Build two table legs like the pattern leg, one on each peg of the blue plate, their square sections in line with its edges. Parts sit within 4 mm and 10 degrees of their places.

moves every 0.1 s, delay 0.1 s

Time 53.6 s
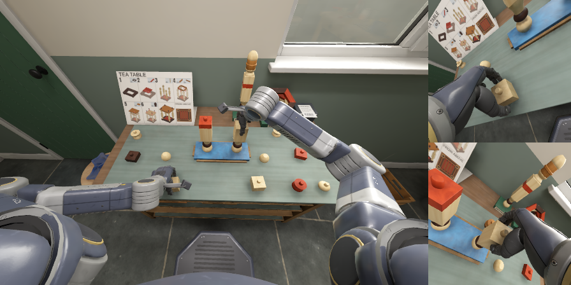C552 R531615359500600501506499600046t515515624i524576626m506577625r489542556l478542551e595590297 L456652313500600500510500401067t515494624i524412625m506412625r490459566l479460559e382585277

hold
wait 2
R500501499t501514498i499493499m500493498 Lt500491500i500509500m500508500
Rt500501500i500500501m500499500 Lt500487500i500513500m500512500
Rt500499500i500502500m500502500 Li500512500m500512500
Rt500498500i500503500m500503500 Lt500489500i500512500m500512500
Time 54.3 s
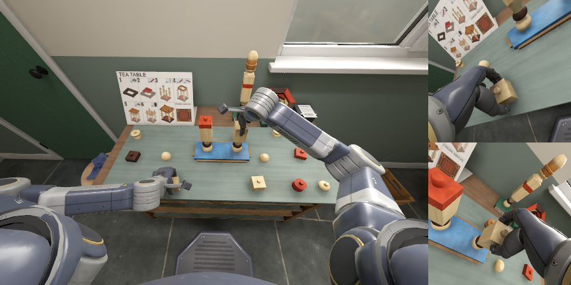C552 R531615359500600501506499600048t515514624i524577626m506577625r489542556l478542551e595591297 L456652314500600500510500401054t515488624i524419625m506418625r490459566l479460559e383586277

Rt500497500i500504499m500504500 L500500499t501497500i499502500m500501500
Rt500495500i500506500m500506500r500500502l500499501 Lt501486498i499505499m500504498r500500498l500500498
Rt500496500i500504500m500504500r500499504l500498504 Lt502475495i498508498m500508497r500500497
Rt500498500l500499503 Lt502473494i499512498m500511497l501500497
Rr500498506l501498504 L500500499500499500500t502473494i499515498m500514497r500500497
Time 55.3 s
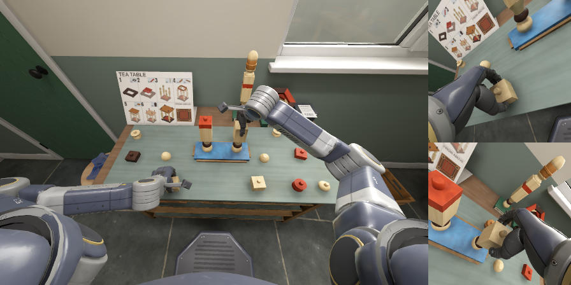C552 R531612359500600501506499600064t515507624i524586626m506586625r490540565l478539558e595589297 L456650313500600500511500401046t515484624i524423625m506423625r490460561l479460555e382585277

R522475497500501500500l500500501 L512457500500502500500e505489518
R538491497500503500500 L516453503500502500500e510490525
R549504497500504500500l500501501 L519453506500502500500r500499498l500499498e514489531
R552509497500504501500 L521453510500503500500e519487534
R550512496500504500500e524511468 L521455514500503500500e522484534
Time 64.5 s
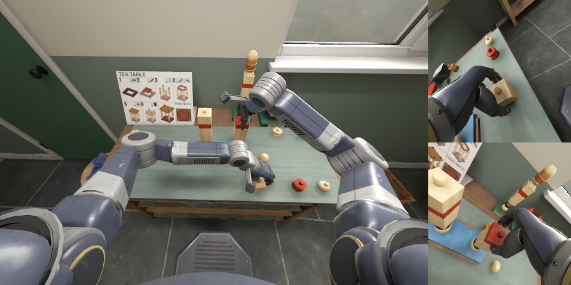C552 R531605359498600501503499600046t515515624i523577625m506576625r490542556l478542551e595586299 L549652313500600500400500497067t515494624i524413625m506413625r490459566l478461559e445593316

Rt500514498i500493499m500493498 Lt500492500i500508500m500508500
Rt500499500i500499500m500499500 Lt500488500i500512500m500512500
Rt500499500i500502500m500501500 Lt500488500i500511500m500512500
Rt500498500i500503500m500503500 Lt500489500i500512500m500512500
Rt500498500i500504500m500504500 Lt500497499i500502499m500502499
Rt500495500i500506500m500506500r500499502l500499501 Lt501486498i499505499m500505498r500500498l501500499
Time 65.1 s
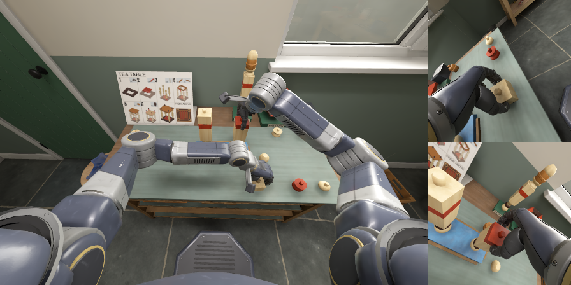C552 R531605359498600501503499600052t514512624i524579625m506579625r490542556l478542551e595586299 L549652313500600500400500497048t515487625i524424626m507424626r490459566l478461559e445592316

Rt501496500r500497503l501498505 Lt502475495i499508498m499508496r500500497l501500497
Rt501498500i500503500r500498506l500499503 Lt502473495i499511498m499511497
Rr500499504l501498505 Lt502473494i499514497m499514496r500500497
Rt500501500r500500503l500500503 Lr500500497l500500498
R500495499t500498500i500502500m501502500r500500502 Li499514498l500500498
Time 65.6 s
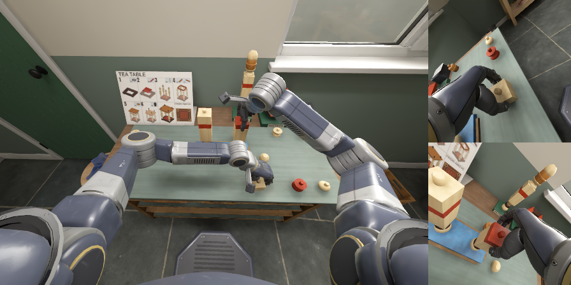C552 R531606359498600501503499600060t515509624i524584625m506584625r490540561l478540556e595586299 L549652313500600500400500497047t515485624i523423625m506423625r490459562l479461556e445593316

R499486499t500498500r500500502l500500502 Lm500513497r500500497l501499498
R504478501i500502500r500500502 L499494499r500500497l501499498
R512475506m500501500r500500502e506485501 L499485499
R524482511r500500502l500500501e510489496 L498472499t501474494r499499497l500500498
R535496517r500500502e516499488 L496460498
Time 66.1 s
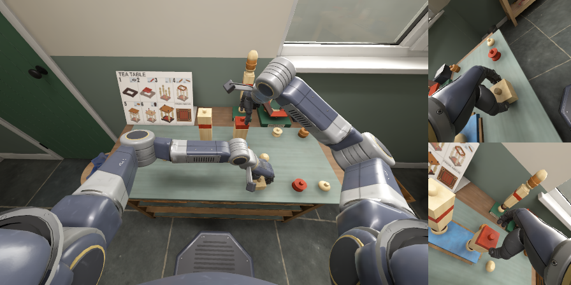C552 R535597361498600501503499600064t515507624i524586625m507586625r490540564l478540558e596582300 L549648312500600500400500497046t515484624i524423625m506423625r491460559l479460553e445591316

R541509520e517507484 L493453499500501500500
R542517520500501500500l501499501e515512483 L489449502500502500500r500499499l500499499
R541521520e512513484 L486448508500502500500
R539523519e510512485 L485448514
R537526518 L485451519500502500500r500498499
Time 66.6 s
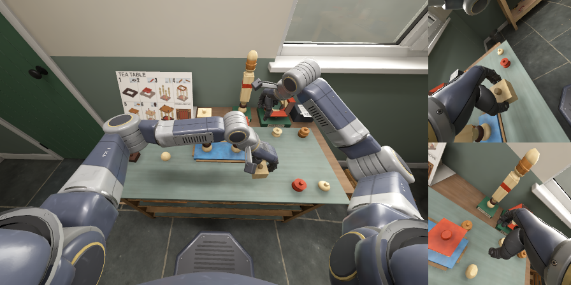C552 R557604372498600500504500600064t515507624i524586625m506586625r490540566l479539560e603585291 L543621315500600500400500499046t515484624i524423625m506423625r490458556l478459551e440579320

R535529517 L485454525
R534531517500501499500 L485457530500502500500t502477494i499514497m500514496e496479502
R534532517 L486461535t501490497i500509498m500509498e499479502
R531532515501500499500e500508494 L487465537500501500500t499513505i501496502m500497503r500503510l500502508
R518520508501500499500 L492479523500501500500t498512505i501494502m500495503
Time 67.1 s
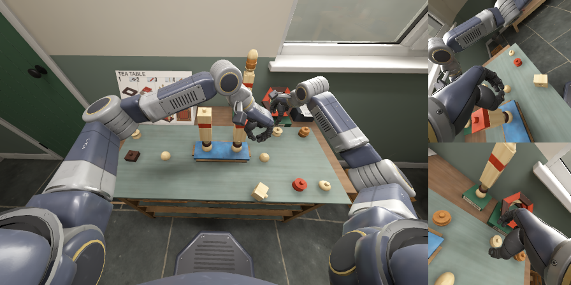C552 R578621381499600500505500600064t515507624i524586625m506586625r490540566l479539560e606591286 L536596332500600500400500502000t517456618i523442622m506441621r490457556l478459551e437566321

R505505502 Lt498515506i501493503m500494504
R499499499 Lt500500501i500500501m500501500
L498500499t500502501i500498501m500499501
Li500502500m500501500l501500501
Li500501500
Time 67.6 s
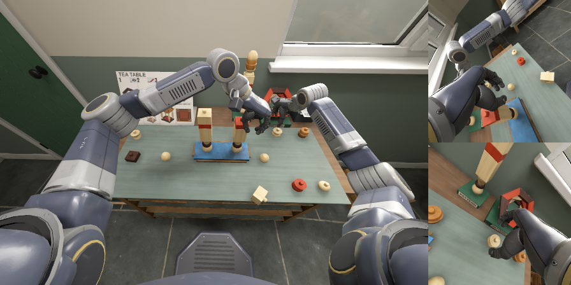C552 R581625383499600500505500600064t515507624i524586625m506586625r490540566l479539560e606593284 L535594336500600500400500503019t515469624i523434625m506436625r490460566l478461559e437565321

Lt500504500i500499500m500498500
R502503500 L499496497501499500500t500511500i500490500m500489500
R506509502 L500492494502498500500t500519500i500481500m500481500
R510516504 L502502489506495500500t500521500i500480500m500479500
R513521506 L505520484510491501500i500486500m500486500
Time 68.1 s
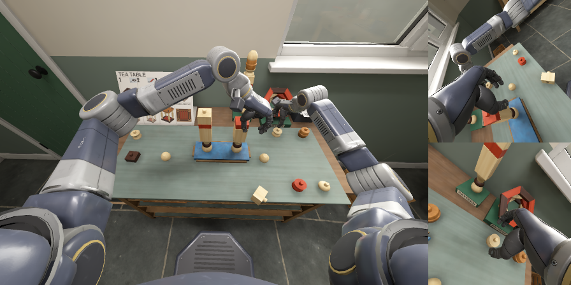C552 R583628384499600500505500600064t515507624i524586625m506586625r490540566l479539560e605594284 L536593335500600503400500500046t515483624i524422626m506422625r490460566l479461560e437563321

R516526507 L506530481512488501500
R518528508500500499500e496504501 L505530481512487501500e502495500
R516525508e495503504 L505529481512488502500e510492502
R512520506e494503504 L506527481513488503500
R507512503 L506526482513487503500
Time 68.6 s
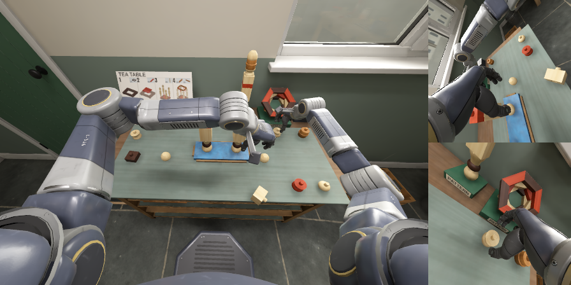C552 R592642388500600500505500600064t515507624i524586625m506586625r490540566l479539560e603597284 L538608326494597525402499478067t515495624i524412626m506412625r490460566l479461560e437561321

L506525483512487504500
R500499499 L506524482512487505500
L507523482512487505500
R499499499 L507523481512487505500
L507524480511487506500
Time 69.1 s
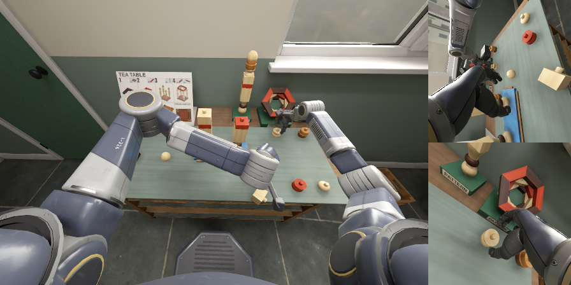C552 R594645389500600500505500600064t515507624i524586625m506586625r490540566l479539560e602598285 L541622317478588543411500455067t515495624i524412626m506412625r490460566l479461560e458563321

L508523479511487507500
L509522478511487508500e554515478
L510522475510488508500e553516472
L511522472509488508500e551518466
L510522474508489508500
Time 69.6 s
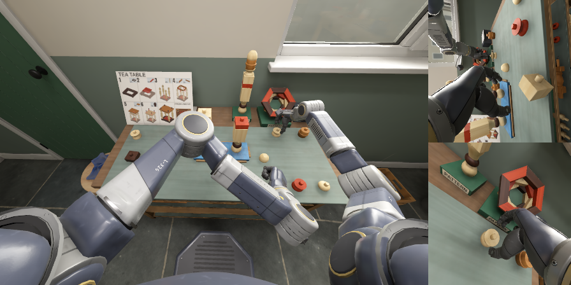C552 R593645389500600500505500600064t515507624i524586625m506586625r490540566l479539560e602598285 L546634306455573552424500435067t515495624i524412626m506412625r490460566l479461560e487571310

L508521478507491507500
L504514486504495504500
L500505495502498501500
hold
hold
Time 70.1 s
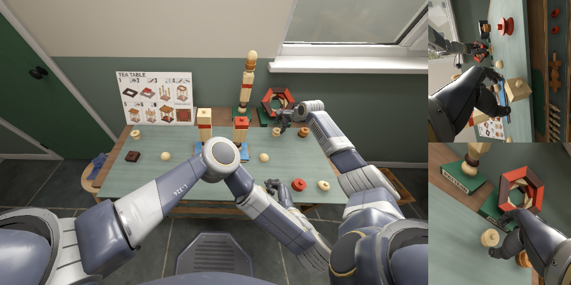C552 R593645389500600500505500600064t515507624i524586625m506586625r490540566l479539560e602598285 L548642298443564552433501426067t515495624i524412626m506412625r490460566l479461560e501579296

R499504499 L500507499499500500500
R500508498 L500515499
R499510498 L500517499
R499510499 L499516500
R498508499 L499514499
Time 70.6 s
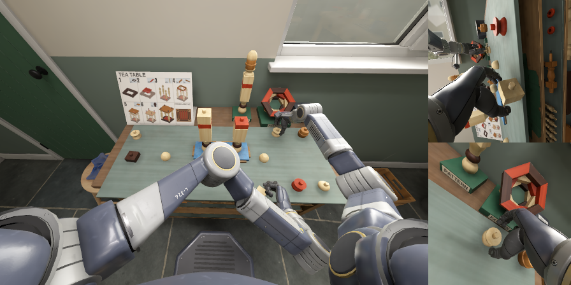C552 R593648389500600500505500600064t515507624i524586625m506586625r490540566l479539560e601599285 L548648298443564551433500426067t515495624i524412626m506412625r490460566l479461560e502582295

R499506499 L499512499
R499504499 L499507499e503500497
R499502499 L499504499e503498498
Le501501499
L499500499
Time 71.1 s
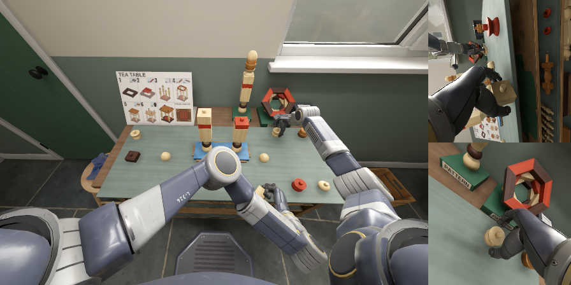C552 R593652389500600500505500600064t515507624i524586625m506586625r490540566l479539560e600600285 L548653298443564552433500426067t515495624i524412626m506412625r490460566l479461560e502584293

hold
hold
L499500499
hold
L499500499
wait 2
Rt500505500i500496500m500496500 Lt500494500i500503500m500504500
Rt500512500i500488500m500488500 Lt500486500i500511500m500512500
Rt500512500m500488500 Lm500512500
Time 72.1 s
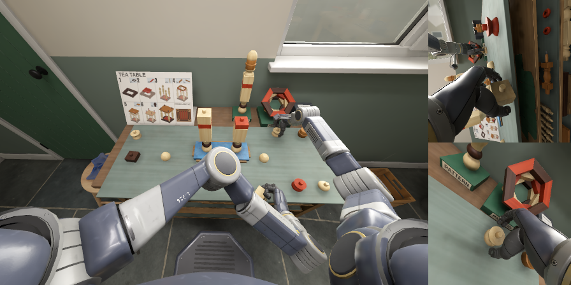C552 R593652389500600500505500600063t515508624i524586625m506586625r490540566l479539560e600600285 L548653298443564551433500426066t515494624i524413626m506413625r490460566l479461560e502585293

Rt500511500i500488500m500488500 Lt500488500i500511500m500512500
Rt500498500i500494500m500494500 Lt500501500i500502500m500501500
Rt501508499i500496499m500497499r500500499l500500499 Lt501491499i500504499m500504499r500500499l500500499
Rt501520496i499493498m500494497r500500497l500500497 Lt502480496i499508498m500507497r500500497l500500497
Rt502529493i499491497m499492496l501500497 Lt502472494i499511498m500511497
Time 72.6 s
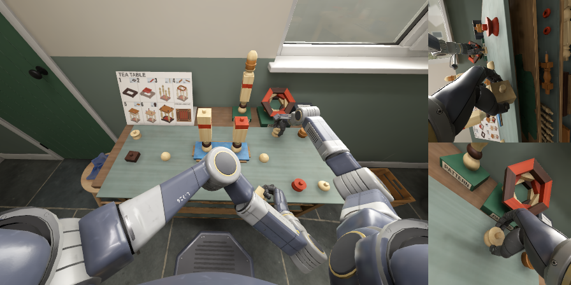C552 R593651389500600500505500600045t515514625i524574626m507573626r490540566l479539560e600600285 L548653298443564551433500426049t515486624i524422626m506422626r490460566l479461560e502585293

Rt502526494i499489498m499490497r500500497 L499498499t502474495r500500497
Rt502526494i498486498m499487497r500500497l501501497 L499490499t501474495i499514498m500514497r500500497l501499498
Ri498485497 L497480500500499500500l501499498
Rm500486496r500500497 L490471504497498497500t501474494r500500497l501499498
Rm500487496r500500497l500500498 L481464509495496493500r500500497l500500498
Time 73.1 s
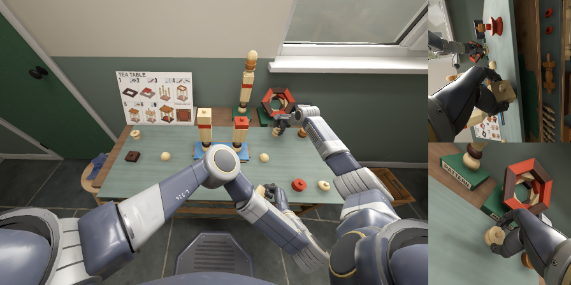C552 R593652389500600500505500600042t515518624i523575625m506575625r491540561l479540555e600600285 L548649298443565551433500426047t515484624i524422625m507422625r490460561l479460556e502583295

L473463514492494490500e465479535
Rt502526494r499501498l500500498 L468466518490493487500t502473494r500499497l500500498e459473535
L468469520490492486500e454471532
L470470519491492487500e448479528
Rr500501499l500501499 L472471518491493486500r499499499l500499498e447486521
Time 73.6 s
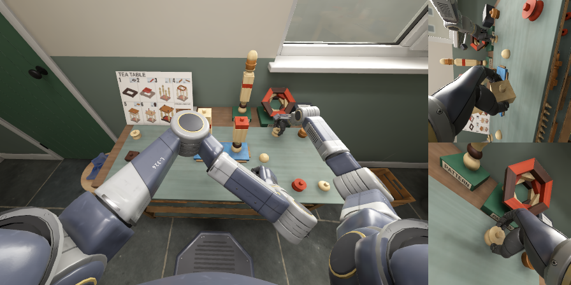C552 R593651389500600500505500600042t515517624i523575625m506574625r490540558l479540552e601600284 L535631306454582534441500419047t515484624i524423625m507422625r491459557l479460553e482570313

L474473518491493486500
L475473519492492486500
Rr500501499l500501499 L477473520493492485500m499513496r500498499
L479474520493493485500
L480474520493493485500
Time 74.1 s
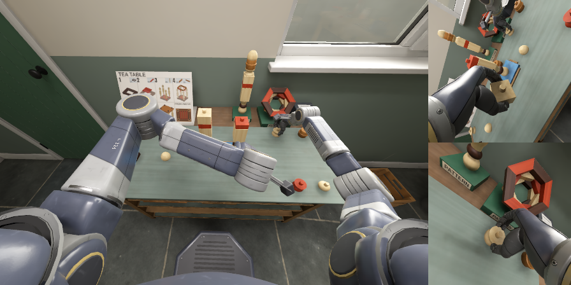C552 R593651389500600500505500600042t515517624i523575625m506574625r490541557l478541551e601600284 L522616317475596514454500411046t515484624i524423625m507422625r490458556l478459551e452565322

Rr499501499 L482474521493492485500e454503495
L484474521494492484500e459504492
L486474522495493484500e463508491
L488474523495493484500e469511490
L491473524495493484500e477514491
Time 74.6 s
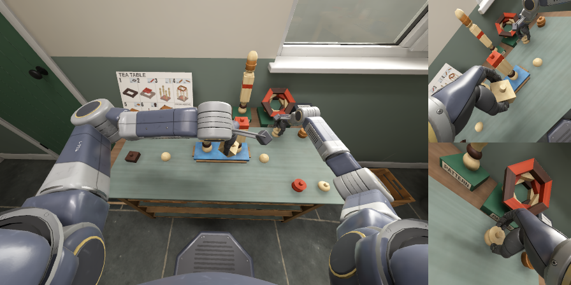C552 R594651389500600500505500600042t515517624i523575625m506574625r490542556l478542551e601600284 L514602328504600499466500406046t515484624i524423625m506423625r490457556l478459551e428568319

L495473525496493483500e485516492
L500475526496492483500
L504476528497492484500
L511479529498493484500
L517482529498493483500
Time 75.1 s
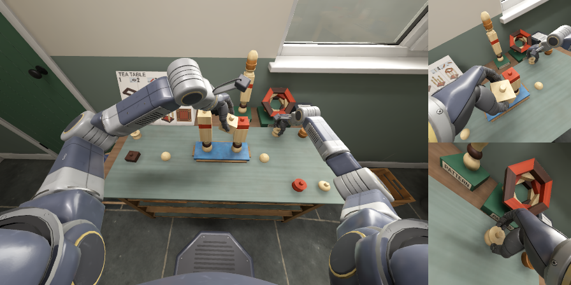C552 R594651389500600500505500600042t515517624i523575625m506574625r489542556l478542551e601600284 L515588343535593493480500402046t515484624i524423625m506423625r490457556l478459551e421575316

L524492528498493483500e513513502
L527504526499493484500e515517501
L521516516500494487500e510523497
L511522507500495490500e502526493
L504515501t503473494
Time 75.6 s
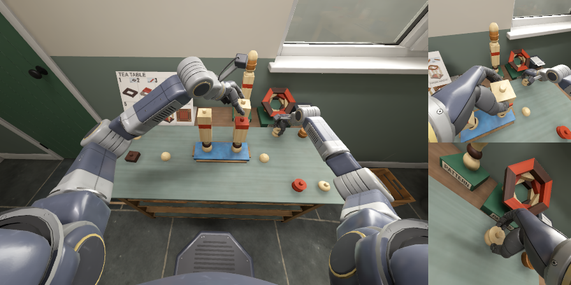C552 R594652388500600500505500600042t515517624i523575625m506574625r489542556l478542551e601600284 L528587357561579495492499400046t515484624i524423625m506423625r490457556l478459551e427583316

hold
L499500498
hold
L499501499
L500505499
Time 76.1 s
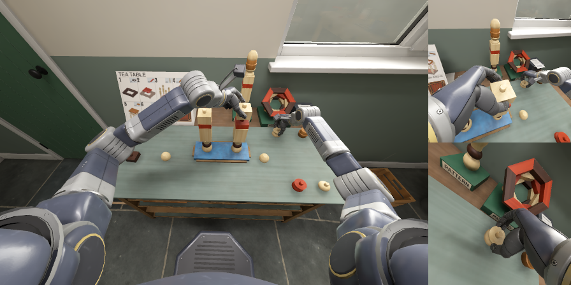C552 R594651388500600500505500600042t515517624i523575625m506574625r489542556l478542551e601600284 L529590358565576496495500400046t515484624i524423625m506423625r490457556l478459551e427587315

L501509499499501500500
L500510499
L499510499
L499509499
L499507499
